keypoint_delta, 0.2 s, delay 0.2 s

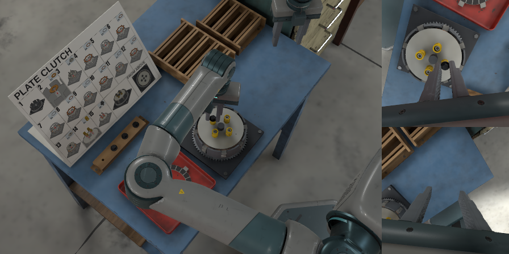R 287 1162 861, 0 100 0, 99 0 11, 60. L 69 1249 652, 0 100 0, -99 0 13, 18. Camera 2140, 0 90 44, 100 0 0

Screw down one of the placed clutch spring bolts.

R500500500500500500500500500 L499500500513500466491500531
